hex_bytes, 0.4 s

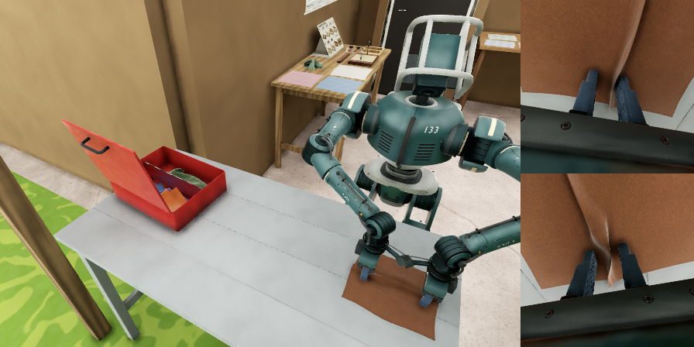R 310 820 567, 0 100 0, -53 0 -85, 29. L 455 820 478, -1 100 0, 54 0 84, 24. Base. Camera 833, -1 60 80, 100 2 0

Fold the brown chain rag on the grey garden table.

800800800800800800C94800800800800800800C7B800800800
